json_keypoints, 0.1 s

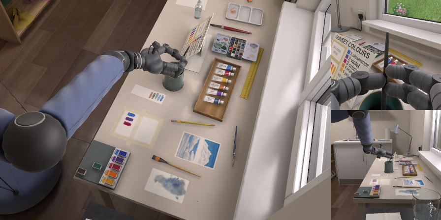R 920 176 899, 85 40 -34, 42 -91 -1, 0, tips 0 -12 158, 15 8 161, -15 9 161. Base. Camera 863 -619 1823, 0 52 -85, 100 6 4
{"arm": {"points": [818.0, 128.1, 940.0, 915.9, 185.3, 899.3, 924.3, 167.1, 899.1], "thumb": [0.0, -12.0, 158.1], "index": [15.2, 8.5, 160.9], "middle": [-15.2, 9.4, 161.0]}, "base": [0.0, 0.0, 0.000]}

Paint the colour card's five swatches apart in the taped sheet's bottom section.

{"arm": {"points": [815.9, 150.0, 939.8, 913.8, 207.0, 899.0, 922.2, 188.9, 898.7], "thumb": [0.0, 6.8, 139.3], "index": [15.2, -3.8, 153.7], "middle": [-15.2, -0.6, 157.3]}}
